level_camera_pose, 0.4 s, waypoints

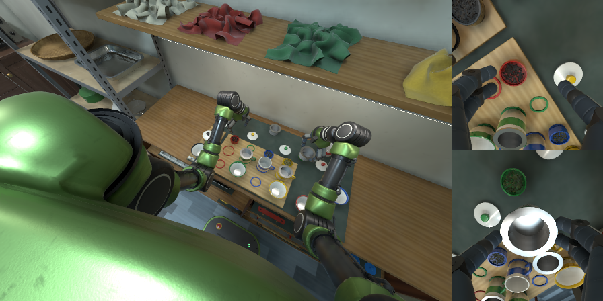R 396 628 370, 0 100 0, 34 0 -94, 64, tips 0 -40 145, 12 41 147, -12 41 147. L 68 661 549, -2 100 5, 91 0 40, 76, tips 0 47 145, 12 -46 147, -12 -46 147. Base. Camera 1630, 0 86 51, 100 0 0
R599657342500600500534500406064t500500500i500500500m500500500 L517665387498600505591500540076t500500500i500500500m500500500 B500500500

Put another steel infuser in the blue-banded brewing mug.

R555659338500600499558499419049t500504500i500497500m500497500 L496673417500600500586500551076
